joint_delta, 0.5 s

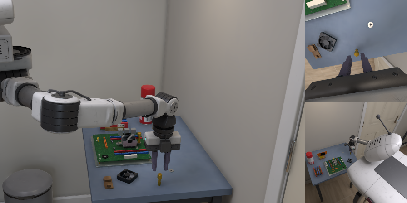R joints 85 95 -98 105 -86 81 -57, 653 -266 72, -1 1 -100, 97 -24 -1, 28. Torso joints 619. Base. Camera 99 -1207 725, 44 82 -36, 89 -46 6

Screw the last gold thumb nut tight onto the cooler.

R496478469497465472505500 B500500500
